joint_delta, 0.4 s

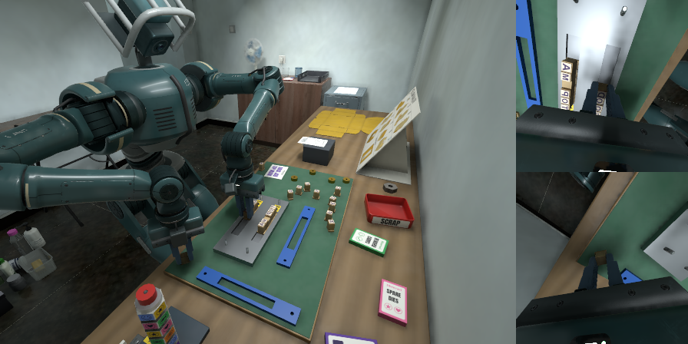R joints 106 70 -123 127 -97 73 -84, 344 -289 38, 0 0 -100, 64 77 0, 17. L joints 99 -5 -109 84 -83 71 -2, 411 -100 55, 7 0 -100, -100 -2 -7, 16. Torso joints 340. Base. Camera 697 -571 511, -40 77 -51, 89 45 -2

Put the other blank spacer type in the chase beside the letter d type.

R498500499500498498500483 L498502498507499497505484
